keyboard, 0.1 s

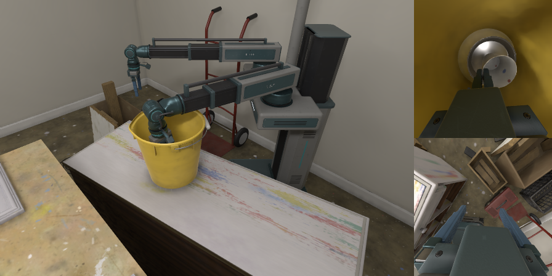R -415 699 1388, 0 100 0, 0 0 100, 80. L -165 697 779, 9 99 9, 72 -13 68, 4. Camera 794, 0 61 80, 100 0 0

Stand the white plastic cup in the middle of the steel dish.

L> z22
